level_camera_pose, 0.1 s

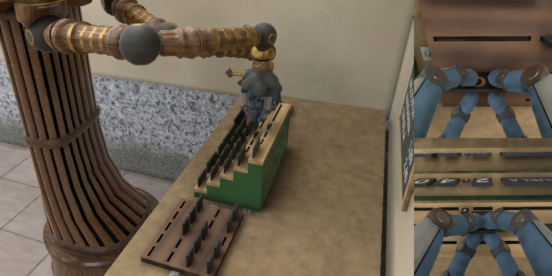R 167 662 1261, -2 100 0, 92 2 39, 6, tips 0 -13 177, 12 -2 176, -1 13 176, -13 1 177. L 242 820 1564, 6 100 -2, -40 5 92, 27, tips 0 24 178, 23 0 179, 0 -23 179, -24 0 178. Base. Camera 880, -1 51 86, 100 1 0
R542666565498600500592502539006t500500500i500500500m500500500r500500500 L561705641506600498460505592027t500500500i500500500m500500500r500500500 B500500500

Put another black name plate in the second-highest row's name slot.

R542668565499600500592501539000t499515490i481509488m506479486r521489487 L560705641506600498460505592028i500500499
